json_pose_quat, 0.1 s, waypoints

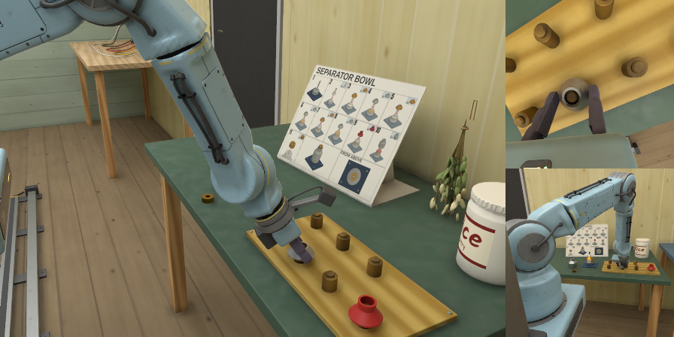R 642 -256 28, 53 -15 -83, -26 -97 1, 46. Base. Camera 287 -787 449, 40 83 -38, 90 -43 0
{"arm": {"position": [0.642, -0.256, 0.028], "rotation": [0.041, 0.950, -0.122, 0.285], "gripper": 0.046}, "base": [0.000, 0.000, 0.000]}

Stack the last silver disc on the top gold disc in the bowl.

{"arm": {"position": [0.650, -0.238, 0.067], "rotation": [0.038, 0.949, -0.121, 0.289], "gripper": 0.037}, "base": [0.000, 0.001, 0.000]}
